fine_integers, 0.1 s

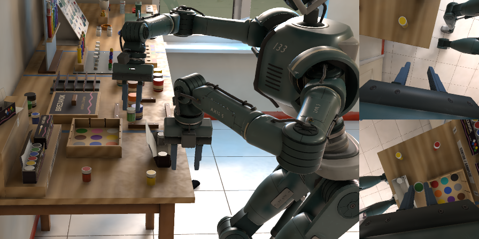R 507 -23 164, 5 32 -95, 99 -15 0, 25. L 381 250 125, 0 -14 -99, -100 4 -1, 44. Base. Camera 536 1478 780, -10 -91 -40, -99 9 4
50708,-2335,16439,-22026,-18999,-3656,2489,38075,24970,12482,21127,-21934,1524,4450,0,0,0

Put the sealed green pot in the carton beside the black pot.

46494,-5315,15909,-21350,-19665,-3468,2228,38065,24959,12514,21132,-21941,1518,4450,0,2,0
